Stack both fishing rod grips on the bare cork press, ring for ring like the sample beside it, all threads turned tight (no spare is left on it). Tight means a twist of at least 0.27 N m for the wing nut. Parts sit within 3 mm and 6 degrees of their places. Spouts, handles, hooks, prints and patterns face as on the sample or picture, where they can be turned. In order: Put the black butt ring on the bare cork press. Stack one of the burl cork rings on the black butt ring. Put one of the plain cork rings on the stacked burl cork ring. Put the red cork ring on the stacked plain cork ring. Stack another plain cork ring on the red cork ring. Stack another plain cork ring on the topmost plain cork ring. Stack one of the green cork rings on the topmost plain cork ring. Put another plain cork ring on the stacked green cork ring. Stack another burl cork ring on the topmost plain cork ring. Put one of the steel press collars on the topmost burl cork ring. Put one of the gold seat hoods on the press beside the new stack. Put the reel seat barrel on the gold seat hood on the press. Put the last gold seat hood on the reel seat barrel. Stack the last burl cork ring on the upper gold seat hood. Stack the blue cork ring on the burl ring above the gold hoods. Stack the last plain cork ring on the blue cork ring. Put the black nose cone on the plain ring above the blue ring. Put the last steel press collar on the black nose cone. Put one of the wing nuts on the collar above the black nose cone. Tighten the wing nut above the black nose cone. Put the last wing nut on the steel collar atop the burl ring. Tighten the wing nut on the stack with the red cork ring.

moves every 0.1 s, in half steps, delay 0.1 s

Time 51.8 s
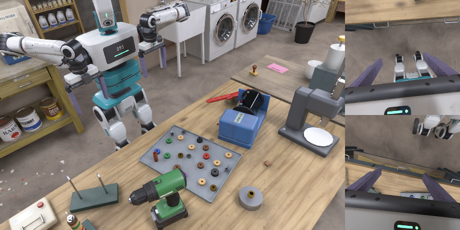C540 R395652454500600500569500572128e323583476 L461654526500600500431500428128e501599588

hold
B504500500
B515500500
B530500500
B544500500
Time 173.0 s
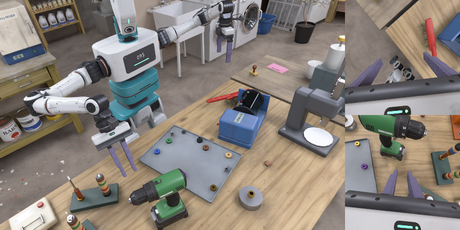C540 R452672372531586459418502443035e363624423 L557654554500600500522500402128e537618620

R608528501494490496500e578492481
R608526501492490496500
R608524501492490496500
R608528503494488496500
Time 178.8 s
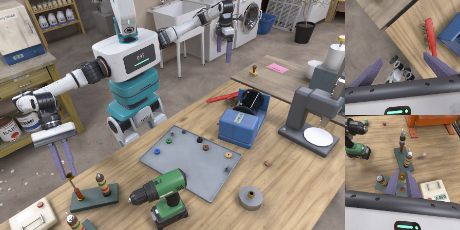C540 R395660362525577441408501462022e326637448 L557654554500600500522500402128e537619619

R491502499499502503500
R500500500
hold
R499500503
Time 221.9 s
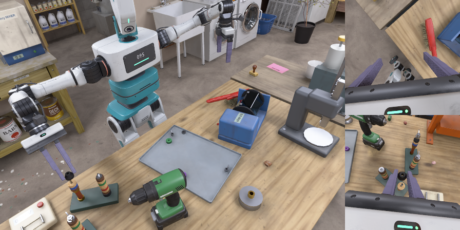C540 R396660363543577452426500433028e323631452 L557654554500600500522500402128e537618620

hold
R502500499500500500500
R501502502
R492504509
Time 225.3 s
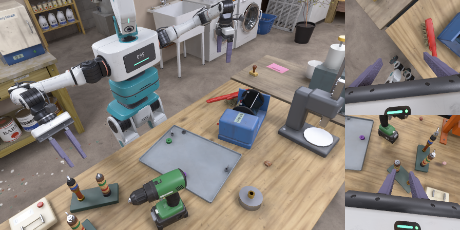C540 R404660382545582465442497419040e322630453 L557654554500600500522500402128e537618620

R568522554507468508500
R568524556507468508500
R568524556506470506500
R568522556506470504500
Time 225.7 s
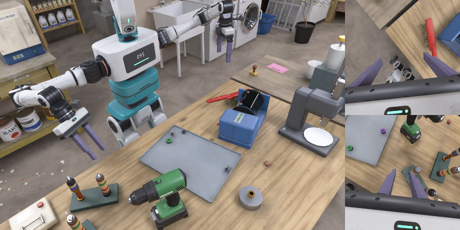C540 R419665394546587479463498407040e327630446 L557654554500600500522500402128e537618620

R568520554506468504500
R568522554505468503500
R568522554504468501500
R566522554504468501493
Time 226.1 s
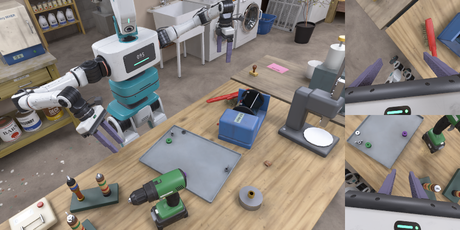C540 R432669405546588492483500401040e333630440 L557654554500600500522500402128e537618620

R566522554506470500500
R566520554506470498500
R566520554505468496500e545502469 Le500502500
R564520555505468496500
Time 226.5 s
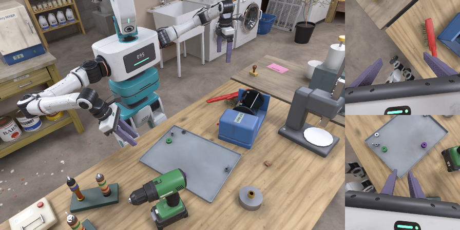C540 R446674417547588507507504400033e343632432 L557654554500600500522500402128e537618620

R566520554504470494500
R564522555504470494500
R564520555506470492500
R564520555505470490500
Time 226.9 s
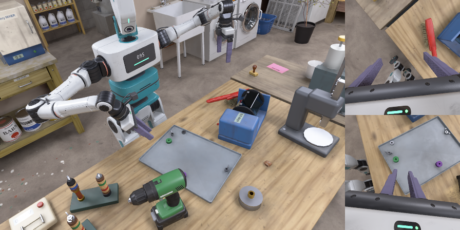C540 R462679432547585523534507406033e357634425 L557654554500600500522500402128e537618620

R565520552505470490500
R563520553505470490500
R564520555505472488500e556514486
R563520553504472486500
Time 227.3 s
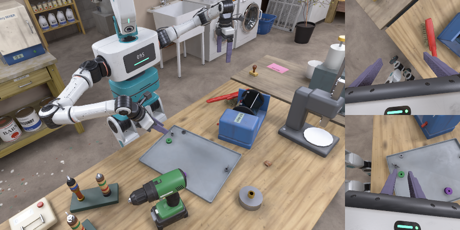C540 R477684444546581537555507417033e371638421 L557654554500600500522500402128e537618620

R563520553503472484500
R563522553505472484500
R563526551505474484500
R557532547503476484500
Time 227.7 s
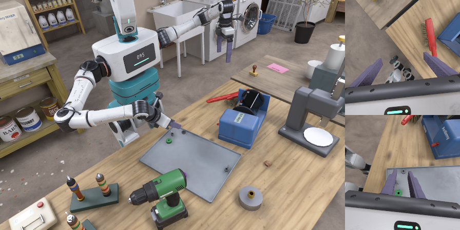C540 R489688454546574549570503429033e381643420 L557654554500600500522500402128e537618620

R537542530503484491500
R516546512501494496500
R503532503499500498500
hold
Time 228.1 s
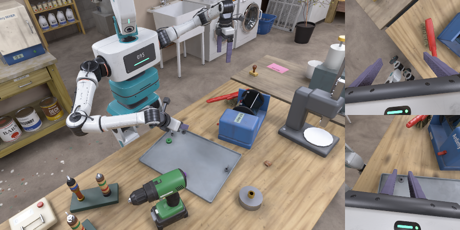C540 R496698460545571555577500436033e390650422 L557654554500600500521500402128e537618620

hold
hold
R499514498
R499528498
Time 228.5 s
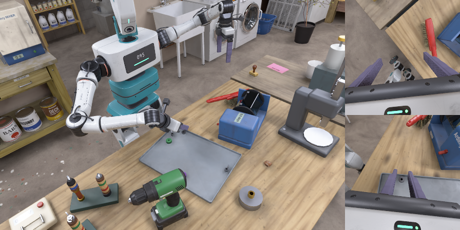C540 R496699460545571554577500436033e390651422 L557654554500600500522500402128e537618620

R500532500
R500528500
R499518498
hold
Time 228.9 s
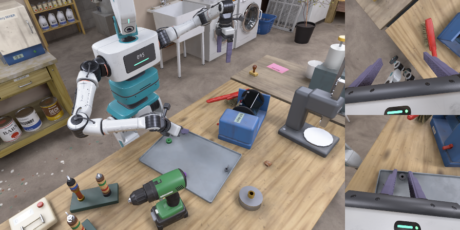C540 R495705460545571554577500436033e390653422 L557654554500600500522500402128e537618620

hold
R500500500500500500483
hold
hold
hold
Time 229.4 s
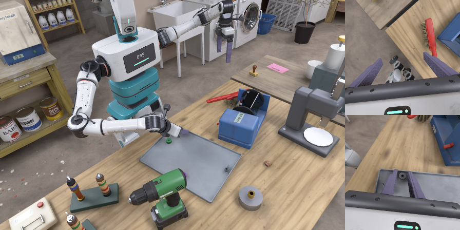C540 R495705460545571554577500436021e390653422 L557654554500600500522500402128e537618620

hold
hold
R499472498
R494446494501504502500
R474440477498512507500
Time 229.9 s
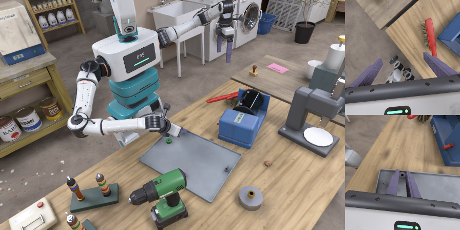C540 R495703460545571554577500436020e390653422 L557654554500600500522500402128e537618620

R453448458495520512500
R442460445494526514500e442454496
R440472444494528514500
R440478444496528514500
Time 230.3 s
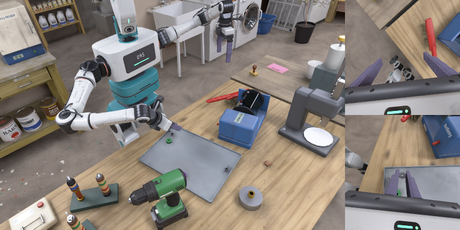C540 R485690450547577543565503424020e376642421 L557654554500600500521500402128e537618620

R439478442495528512500
R439476442495530512500
R437476443495530510500
R437476443495530510500
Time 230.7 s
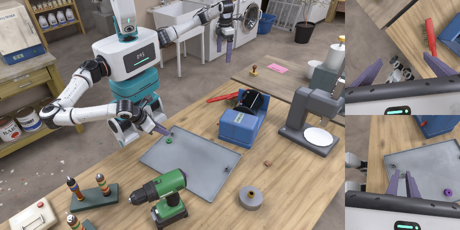C540 R472685437549582530545505411020e363637423 L557654554500600500522500402128e537618620

R439476442494530508500
R439476442494530506500
R437476443496532506500
R437476441496532506500
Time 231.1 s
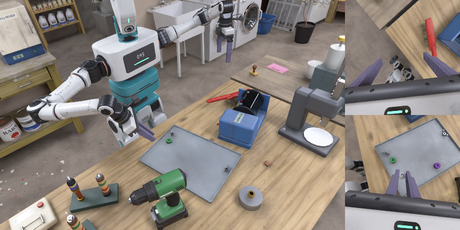C540 R458680424549586514523503403020e350634428 L557654554500600500522500402128e537618620

R439476440495530504500
R437476443494530502500
R437474443494532500500
R437474441495532497500
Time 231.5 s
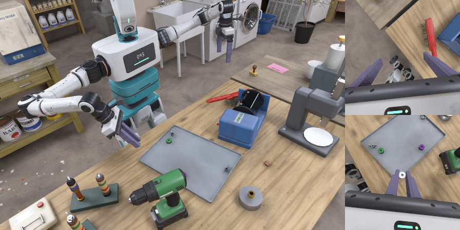C540 R446675412549587501502500400020e342632433 L557654554500600500522500402128e537618620

R437476441495532497500
R437476441495532497500
R437476441494532496500
R437474441494532494500e468500531
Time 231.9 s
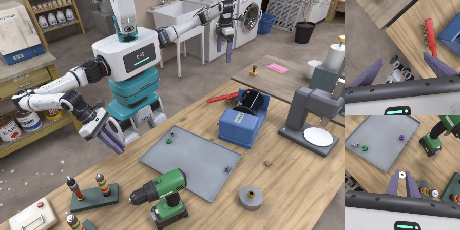C540 R430669397549585483474496404020e331630442 L557654554500600500522500402128e537618620

R435474441495530491500e471504528
R435474441495530491500
R435474441495530491500
R435476441494530489500
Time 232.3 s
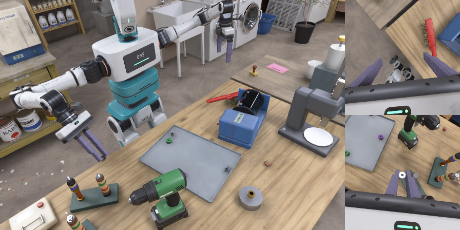C540 R416663383549581469452495412020e325630449 L557654554500600500521500402128e537618620

R435480441494530487500
R435486443494530487500
R436494445494528487500e481504527
R445502455494522487500e485508524
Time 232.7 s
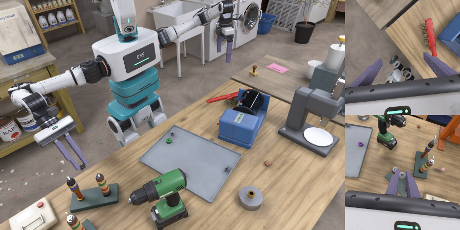C540 R404659372548576456435497424020e321630454 L557654554500600500522500402128e537618620

R459506465495516491500
R479504481496510495500
R494502494
hold
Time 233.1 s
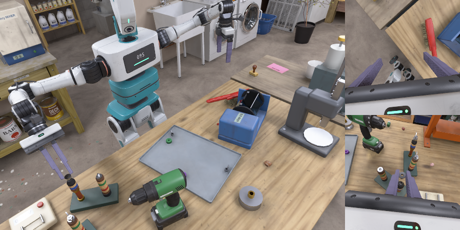C540 R395660364548570447426500433020e319631458 L557654554500600500522500402128e537618620

hold
R494502508
R488506516
R487508519
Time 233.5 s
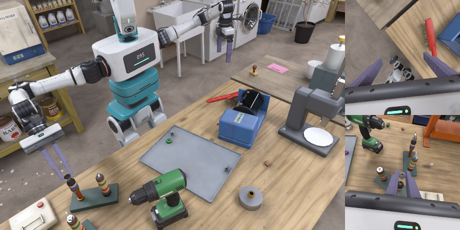C540 R394660365547570447425500433020e318631460 L557654554500600500522500402128e537618620

R488506516
R492508509503500501500
R497510503
R500510500
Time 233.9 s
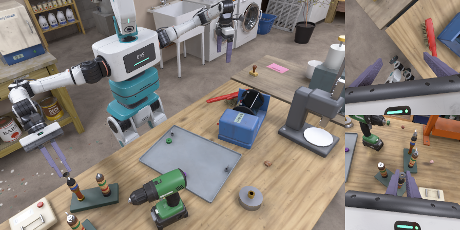C540 R391662368547571448425500433020e316631462 L557654554500600500522500402128e537618620

R500510500
R501508502
hold
hold
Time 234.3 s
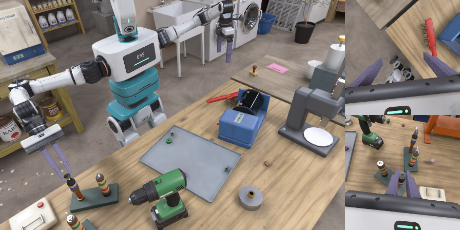C540 R391664368547571448426500433020e316631463 L557654554500600500522500402128e537618620

hold
R500514500
R500528500500500500514
R500522500
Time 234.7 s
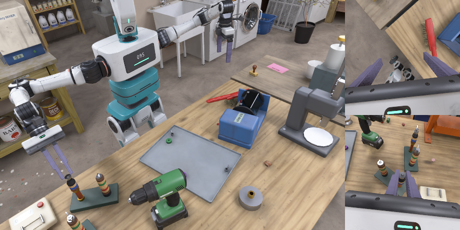C540 R392667368547571448426500433020e316631463 L557654554500600500522500402128e537618620

hold
hold
hold
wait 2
R494474506
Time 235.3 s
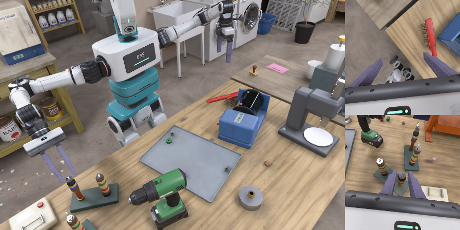C540 R392668368547571448426500433034e316631463 L557654554500600500522500402128e537618620

R494448514
R527444519500498500500e506504486
R567458520500496500500e519504462
R594482518500496500500
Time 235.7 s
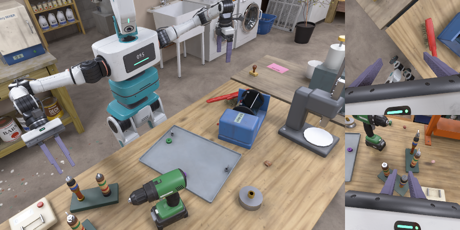C540 R398657372548571448426500432034e317631460 L557654554500600500522500402128e537618620

R604508517501496502500
R606520516501494502500
R606524516500494500500
R607526518502494499500
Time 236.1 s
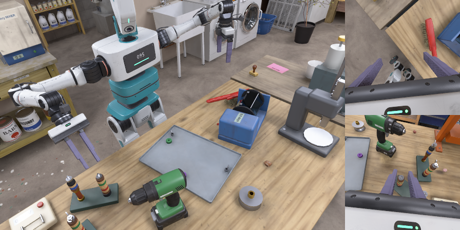C540 R421661376548572450429499430034e326630448 L557654554500600500522500402128e537618620

R607526518
R606526516500496500500
R604526517500494500500
R604526517500494500500
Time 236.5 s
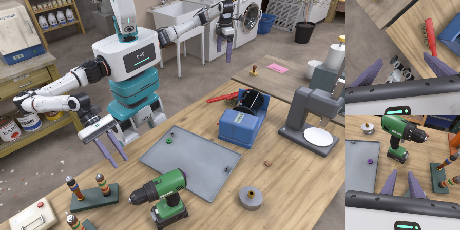C540 R444667380550573453432500427034e340632434 L557654554500600500522500402128e537618620

R604526517500496500517
R604526517500496500500e586508453
R604524517500496500500e586506460
R604524517500494500500
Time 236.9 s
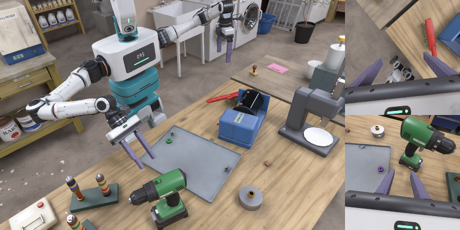C540 R467672384551573455434500425051e359634424 L557654554500600500522500402128e537618620

R604526517
R606526516500496500500
R605526519500494500500
R605526519500494500500
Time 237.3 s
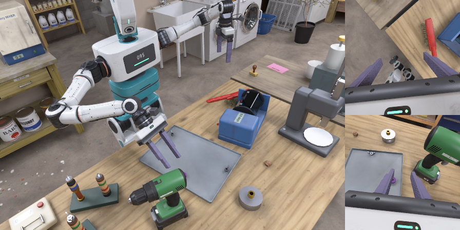C540 R491678388552574457437500422051e381637420 L557654554500600500522500402128e537618619

R604524517500496500500
R604524517500496500500
R604526517500494500500
R604526517500494500500
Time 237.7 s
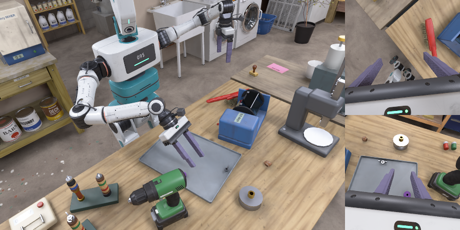C540 R511683392553574459439500421051e398639421 L557654554500600500522500402128e537618619

R604526515499496498500e596504530
R604530515499496498500
R595534513500496500500
R560548510500496500500
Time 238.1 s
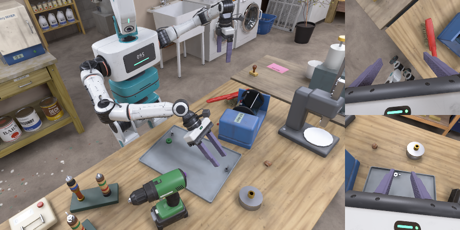C540 R537691397554575462442500418051e425641431 L557654554500600500522500402128e537618620

R526550502
R505534496
hold
hold
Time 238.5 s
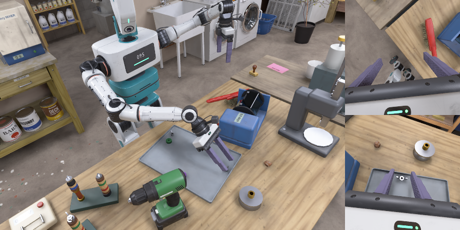C540 R540698397555575462443500418051e429645434 L557654554500600500522500402128e537618620

hold
hold
hold
R500514500
R498528501
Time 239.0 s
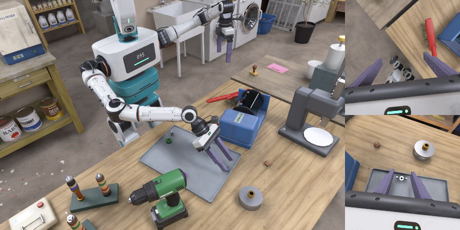C540 R540699397555574462443500418051e429645434 L557654554500600500522500402128e537618620

R498532501
R499528498
R499518498
hold
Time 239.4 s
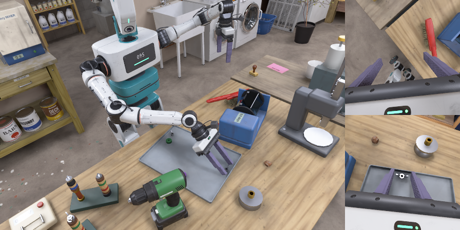C540 R540705397555574462443500418051e429648434 L557654554500600500522500402128e537618620

hold
R500500500500500500483
hold
hold
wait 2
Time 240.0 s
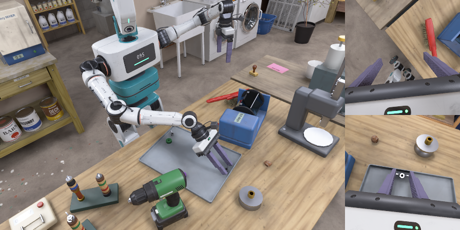C540 R540705397555574462443500418039e429648434 L557654554500600500522500402128e537618620

hold
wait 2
R498470501
R489444497500502500500
R456438489503506501500
